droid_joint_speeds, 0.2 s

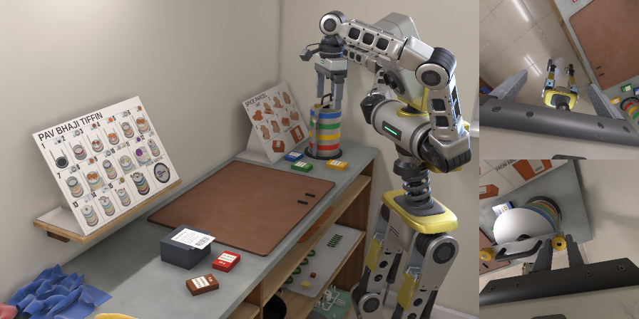R joints 66 131 -71 59 104 -98 -14, -27 -729 269, 0 0 -100, -81 -59 0, 25. L joints 158 13 -130 67 -26 106 -141, 389 110 507, 0 0 -100, 0 -100 0, 110. Torso joints 477. Base. Camera 1001 1452 928, -24 -89 -38, -97 26 0

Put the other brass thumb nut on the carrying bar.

[0.07, 0.01, -0.08, 0.07, -0.02, 0.05, 0.03, 1.00, 0.00, 0.00, 0.00, 0.00, 0.00, 0.00, 0.00, 0.00, 0.000, 0.000, 0.000, 0.00]
